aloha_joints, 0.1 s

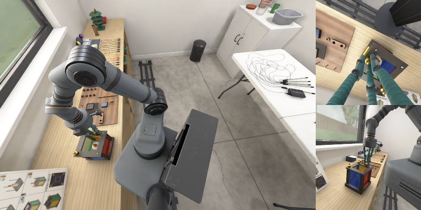R joints 72 -108 32 107 -12 47 -77, 401 62 173, 0 0 -100, -98 -19 0, 20. Torso joints 819. Base. Camera -31 107 839, 23 -48 -85, -90 -43 0
[1.262, -1.890, 0.558, 1.872, -0.218, 0.824, -1.345, 0.16, 0.819, 0.000, 0.000, 0.000]

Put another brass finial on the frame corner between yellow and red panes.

[1.256, -1.886, 0.527, 1.877, -0.226, 0.853, -1.352, 0.00, 0.819, 0.000, 0.000, 0.000]
